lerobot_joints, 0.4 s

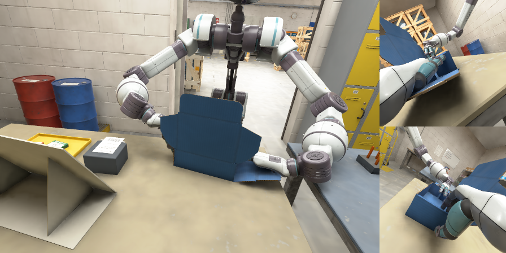R joints 71 43 -53 86 114 -61 -70, 722 -107 58, 2 41 -91, 3 91 41, 54, tips 21 22 153, 30 96 155, 6 97 154. L joints 67 41 -52 72 126 -72 -87, 709 164 -19, -9 -50 -86, 0 86 -51, 36, tips 75 -127 91, 38 -176 120, 6 -191 124. Torso joints 459. Base. Camera 1394 99 498, -87 -23 -44, -28 96 6
{"right_j1.pos": 71.0, "right_j2.pos": 42.7, "right_j3.pos": -52.6, "right_j4.pos": 86.1, "right_j5.pos": 114.4, "right_j6.pos": -60.9, "right_j7.pos": -70.4, "right_grip.pos": 45, "right_thumb_x.pos": 21.4, "right_thumb_y.pos": 22.0, "right_thumb_z.pos": 153.3, "right_index_x.pos": 29.9, "right_index_y.pos": 96.2, "right_index_z.pos": 154.7, "right_middle_x.pos": 5.9, "right_middle_y.pos": 96.5, "right_middle_z.pos": 154.3, "left_j1.pos": 67.2, "left_j2.pos": 40.8, "left_j3.pos": -51.8, "left_j4.pos": 71.5, "left_j5.pos": 125.8, "left_j6.pos": -71.7, "left_j7.pos": -86.8, "left_grip.pos": 30, "left_thumb_x.pos": 75.1, "left_thumb_y.pos": -126.9, "left_thumb_z.pos": 91.4, "left_index_x.pos": 37.5, "left_index_y.pos": -176.0, "left_index_z.pos": 120.5, "left_middle_x.pos": 6.4, "left_middle_y.pos": -190.7, "left_middle_z.pos": 124.5, "t1.pos": 459.4, "forward.pos": 0.0, "left.pos": 0.0, "turn_left.pos": 0.0}

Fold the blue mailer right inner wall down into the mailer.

{"right_j1.pos": 76.2, "right_j2.pos": 42.2, "right_j3.pos": -59.1, "right_j4.pos": 87.5, "right_j5.pos": 103.0, "right_j6.pos": -62.1, "right_j7.pos": -60.7, "right_grip.pos": 37, "right_thumb_x.pos": 21.4, "right_thumb_y.pos": 29.6, "right_thumb_z.pos": 152.5, "right_index_x.pos": 29.9, "right_index_y.pos": 91.5, "right_index_z.pos": 154.7, "right_middle_x.pos": 5.9, "right_middle_y.pos": 94.8, "right_middle_z.pos": 154.3, "left_j1.pos": 67.7, "left_j2.pos": 40.7, "left_j3.pos": -53.0, "left_j4.pos": 71.2, "left_j5.pos": 124.1, "left_j6.pos": -71.2, "left_j7.pos": -85.4, "left_grip.pos": 17, "left_thumb_x.pos": 73.1, "left_thumb_y.pos": -127.7, "left_thumb_z.pos": 91.4, "left_index_x.pos": 40.4, "left_index_y.pos": -171.6, "left_index_z.pos": 125.1, "left_middle_x.pos": 1.7, "left_middle_y.pos": -184.1, "left_middle_z.pos": 131.8, "t1.pos": 458.6, "forward.pos": 0.0, "left.pos": 0.0, "turn_left.pos": 0.0}
